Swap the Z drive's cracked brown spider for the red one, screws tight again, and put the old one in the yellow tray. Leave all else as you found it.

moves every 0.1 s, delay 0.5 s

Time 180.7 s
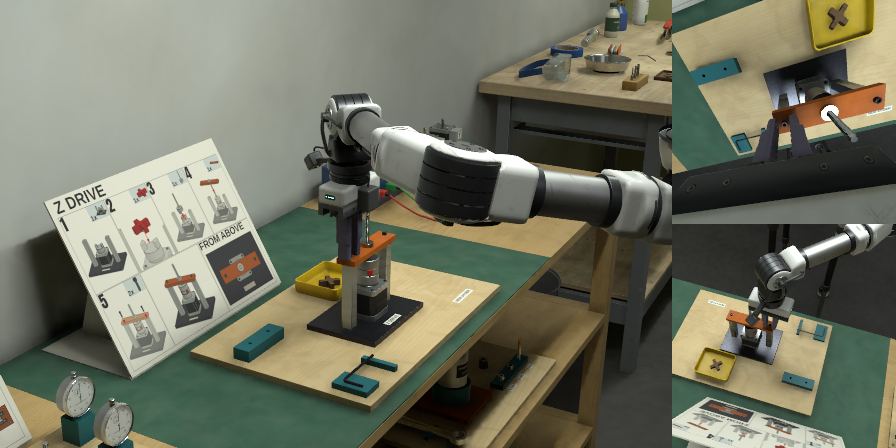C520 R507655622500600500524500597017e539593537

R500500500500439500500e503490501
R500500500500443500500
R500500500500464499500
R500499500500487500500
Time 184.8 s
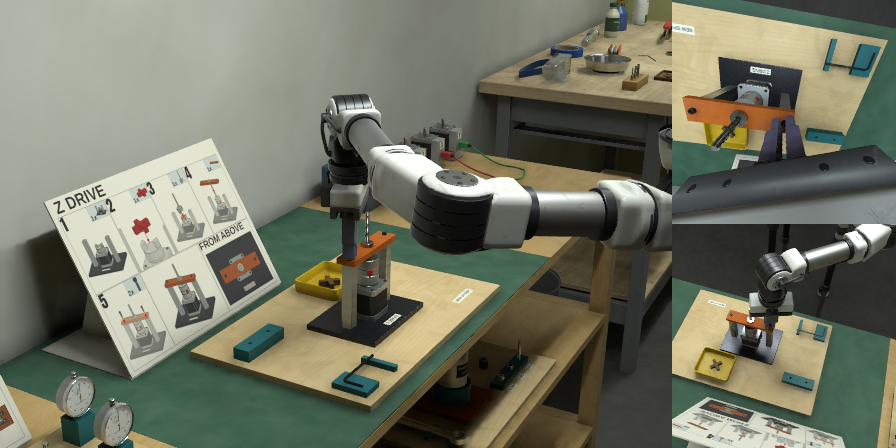C520 R507656622501600500463500407007e537605537

R500500499
R501501499500496500500
R500501500500475500500
R500500500500452500500
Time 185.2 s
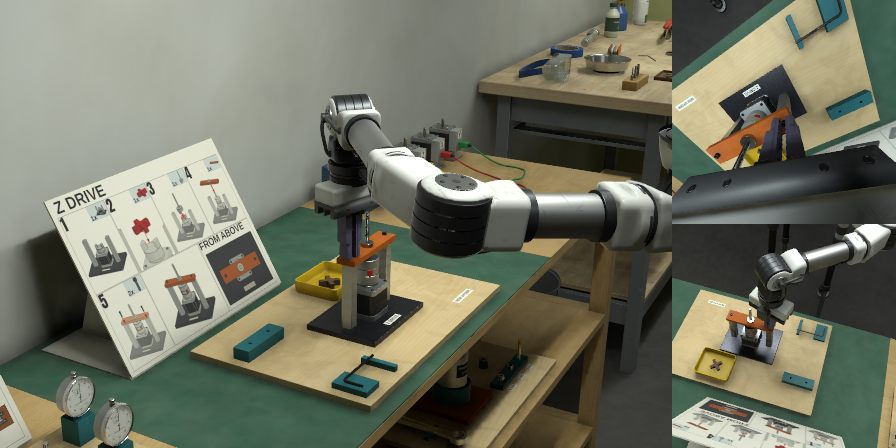C520 R507655622500600500427500431016e537606537

R500499500500442499500
R500500500500440499500
R500501500500439499500e500497501
R501500500500439499500
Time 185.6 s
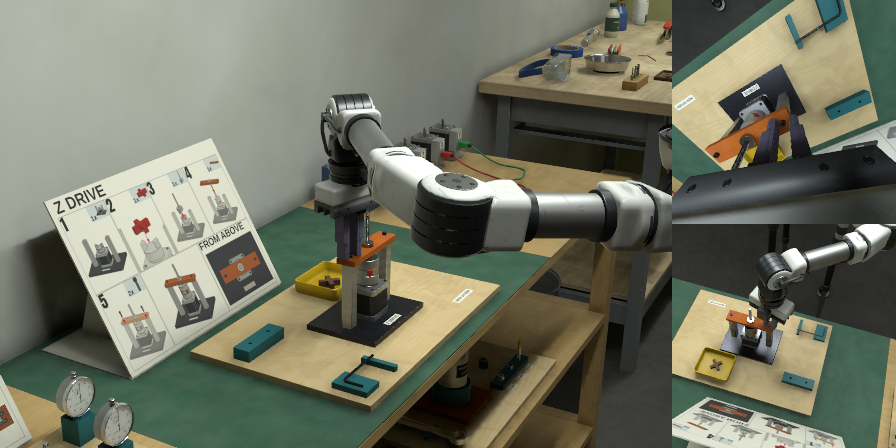C520 R507656622500600500438500421016e537605537

R500500500501439499500
R500500500500439500500
R500500500500440500500
R501500501500440499500e501496499
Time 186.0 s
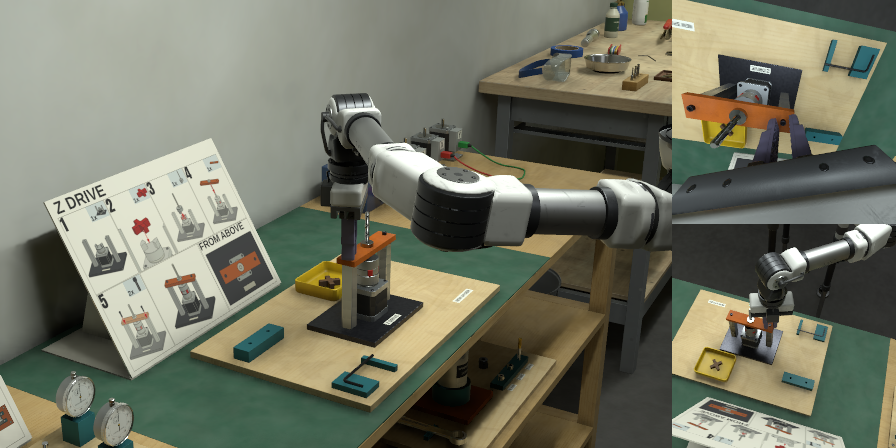C520 R507655622500600500510500401016e537603537

R500500500501439499500
R500500500500439500500
R500500500500439500500
R500500500500439499500
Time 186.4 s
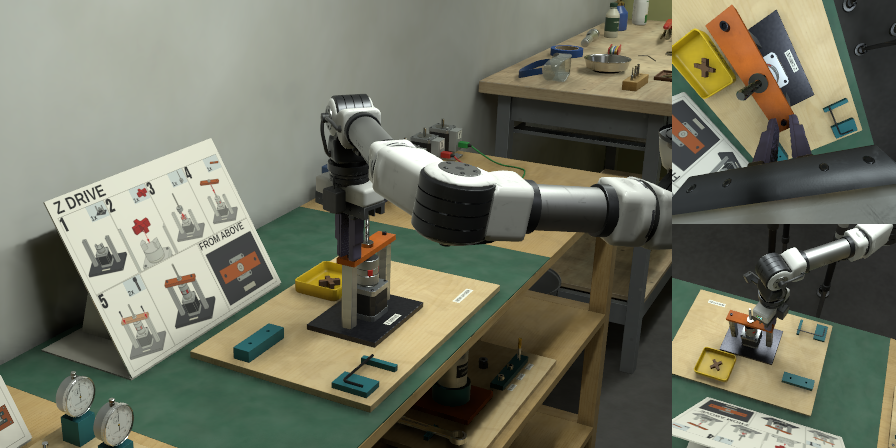C520 R507655622500600500584500446016e537600537

R500500500501440499500
R500500500501440500500
R500500500500439500500e501494501
R500499500500439499500
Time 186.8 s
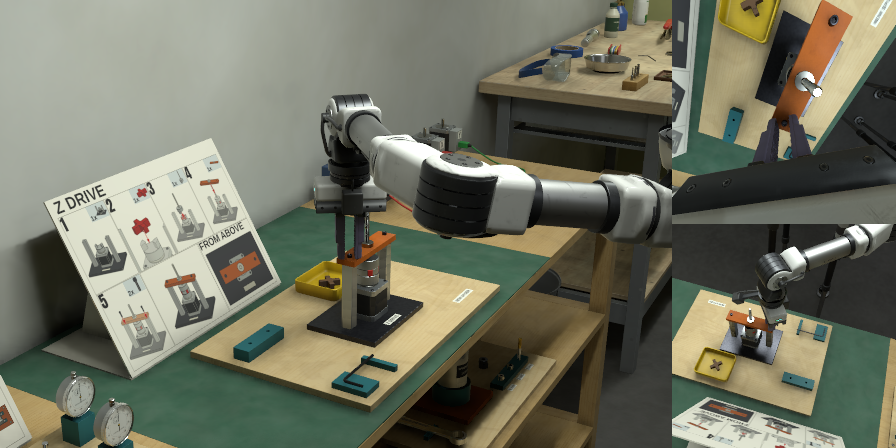C520 R507655622500600500595500532016e538598537

R500500500500439499500
R500500500500439499500
R500500500500440500500
R500500500500440500500
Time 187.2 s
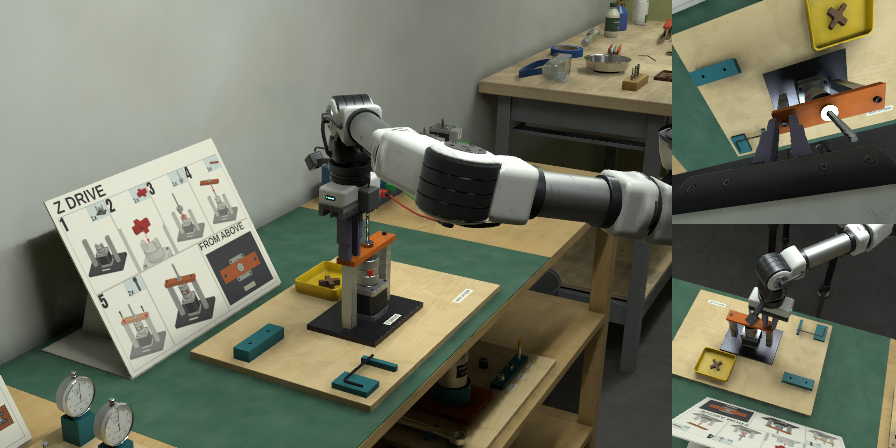C520 R507655622500600500534500594016e538594537

R500500500500439499500
R500500500500443499500
R500499500500464500500
hold
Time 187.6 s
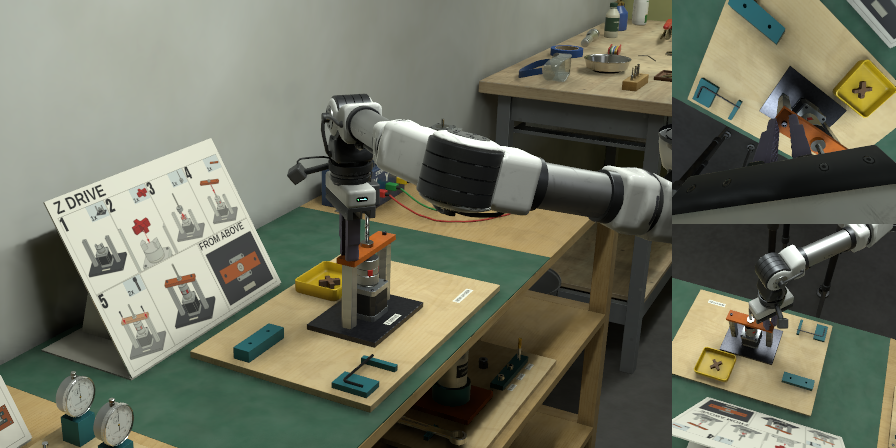C520 R507656622500600500439500579016e539590538

R500500500500498500500
hold
hold
R500500500500501500484
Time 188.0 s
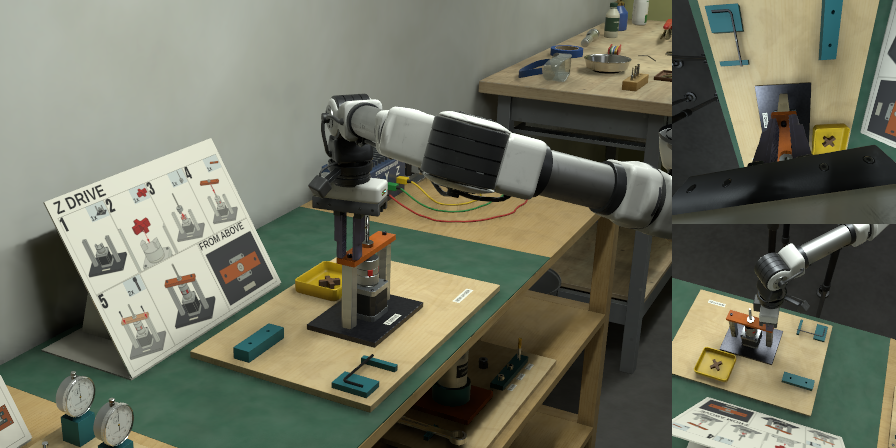C520 R507655622500600500401500516016e541585539

hold
hold
hold
hold
hold
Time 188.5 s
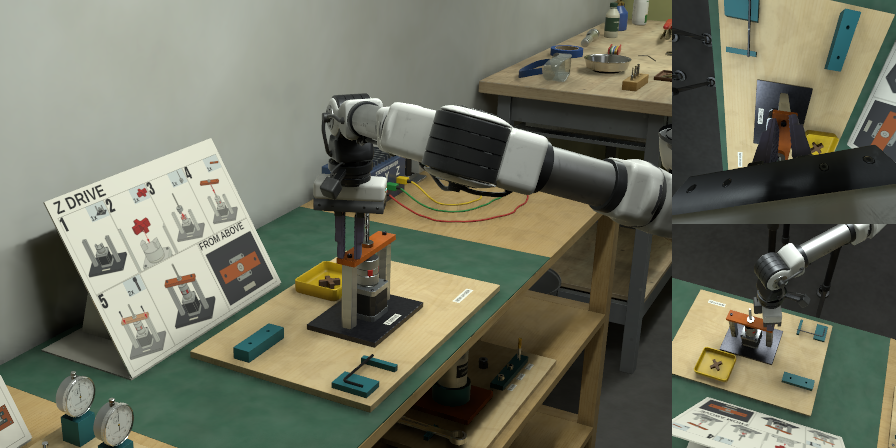C520 R507655622500600500401500514016e541585539

R500500500500503500500
R500500500500522500500
R500500500500543500500
R500500500500554501500
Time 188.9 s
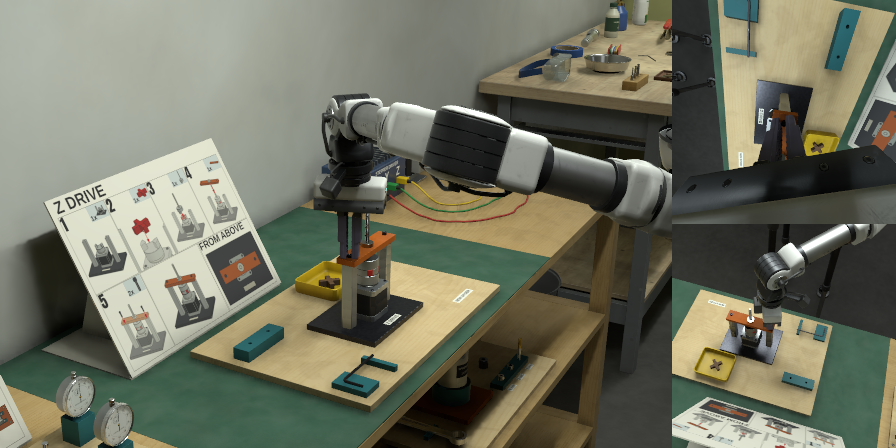C520 R507655622500600500401500515007e541585539

R500500500500556501500
R500500500500556501500e497514496
R500500500500556500500
R500500500500556500500
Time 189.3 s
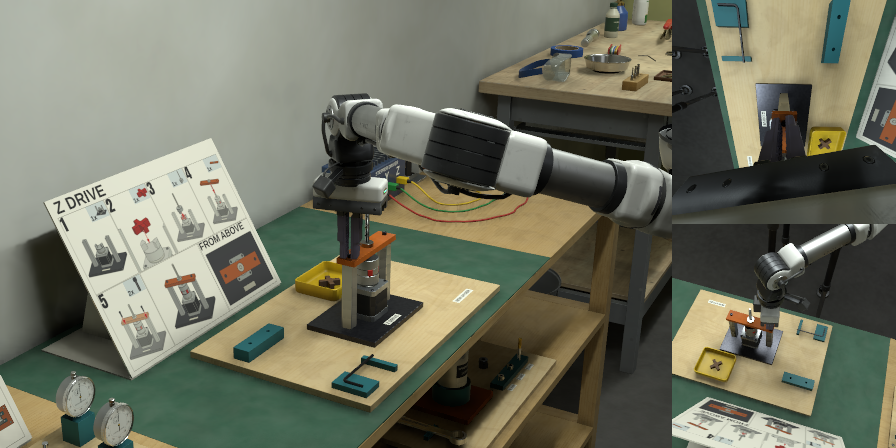C520 R507655622500600500411500545007e540587538

R500500500500555500500
R500500500500555501500
R500500500500556501500
R500500500500556501500
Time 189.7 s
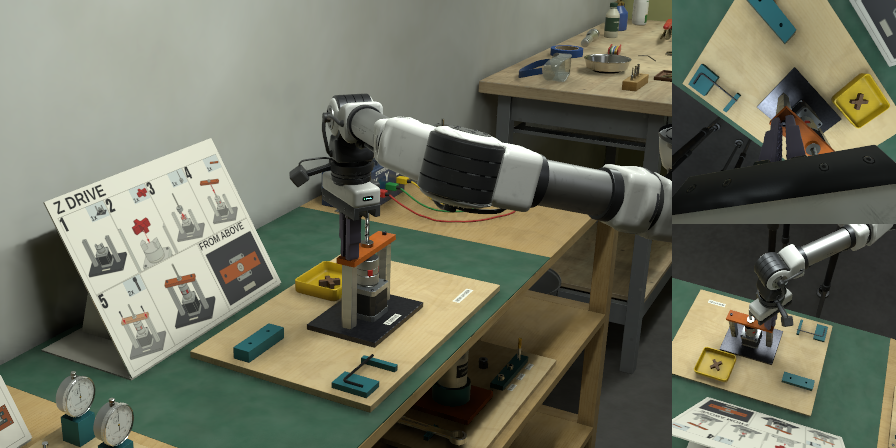C520 R507655622500600500483500599007e539592537

R500500500500556500500
R500500500500556500500
R500500500500556501500
R500499500500556501500
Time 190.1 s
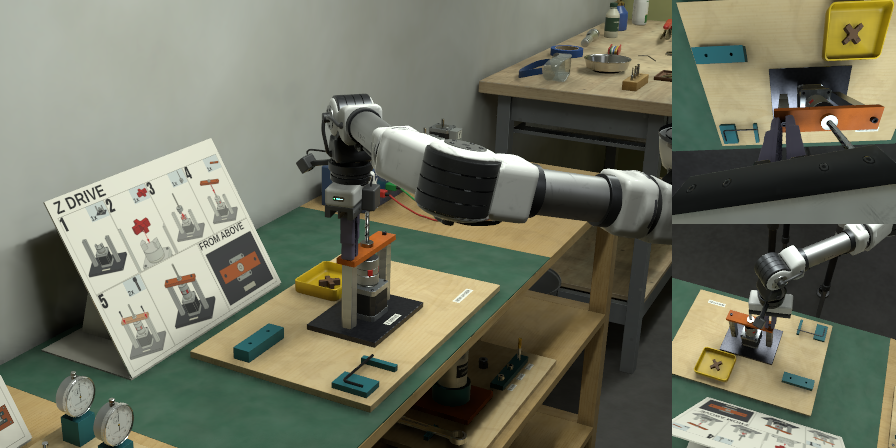C520 R507656622500600500561500580007e538596537

R500499500500556501500
R500499500499555501500
R500499500499555501500
R500499500500556500500
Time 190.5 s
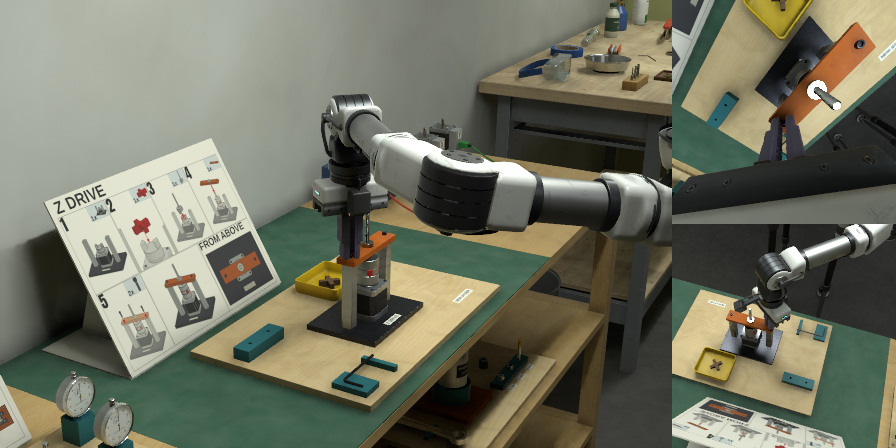C520 R507656622500600500598500520007e538599537

R500499500500556500500
R499499500500556501500
R500499500500556501500e499509500
R500499500500556501500
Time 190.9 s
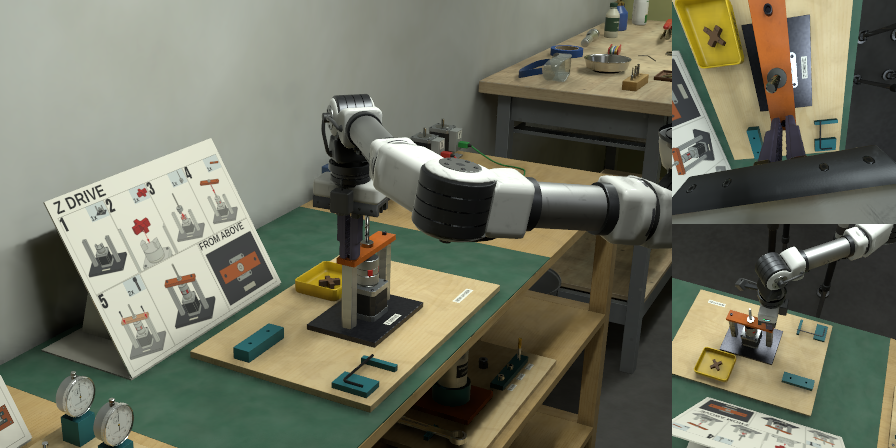C520 R507656622500600500575500434007e537601537

R500499500500553501510
R500499500500534500509
hold
R500500500499502500500
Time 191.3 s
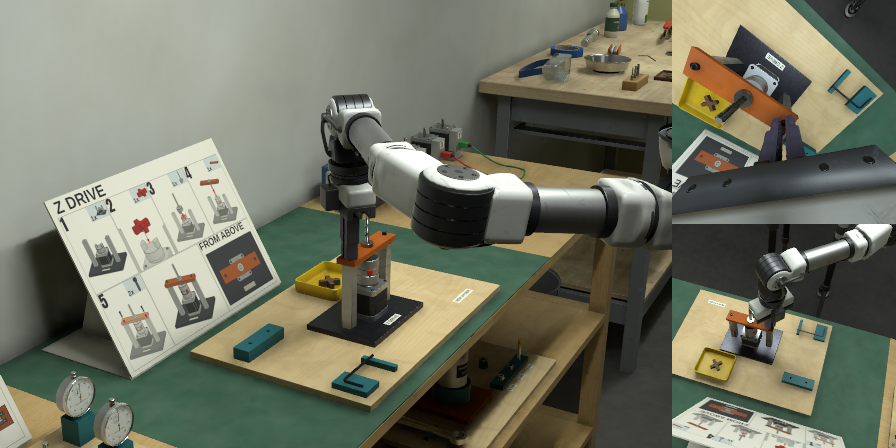C520 R507656622500600500502500400007e537604537

hold
hold
R500500499
hold
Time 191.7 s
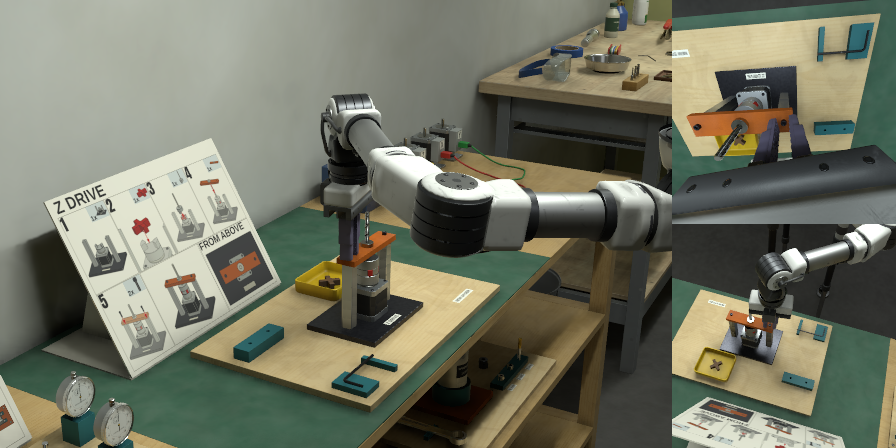C520 R507655622500600500463501407017e537606537

hold
hold
hold
R500481500501494500500
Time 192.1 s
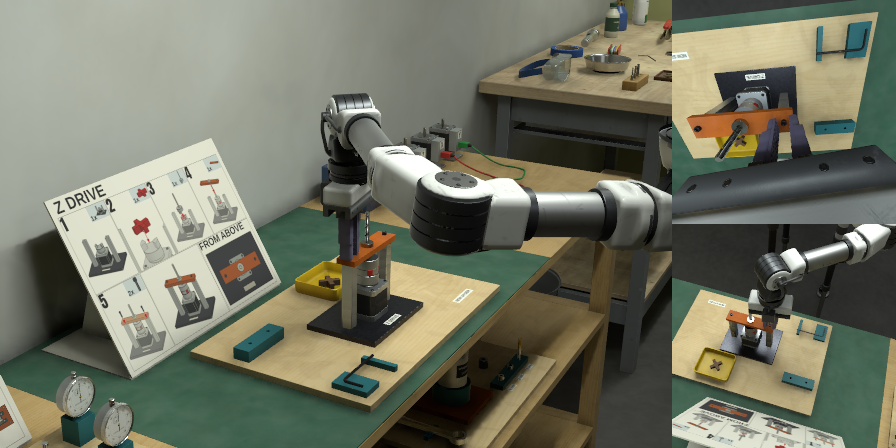C520 R507655622500600500463500407016e537605537

R499463500502486500496
R498457499503475499500
R497462498504466499500
R495468496504461499500
R493473495505460500500
R491478493505460501500
